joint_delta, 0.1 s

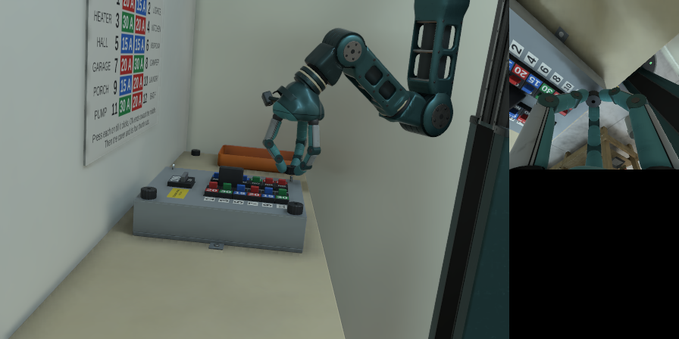R joints -35 -11 134 -10 -84 -166, 320 143 91, 0 1 -100, -95 -31 -1, 18, tips 0 -18 151, 15 9 151, -15 8 151. Torso joints 763. Base. Camera 292 1100 300, 10 -97 -23, -99 -13 10

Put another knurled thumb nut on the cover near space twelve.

R507491493510521497485t500510495i488491493m512491494 B500500500
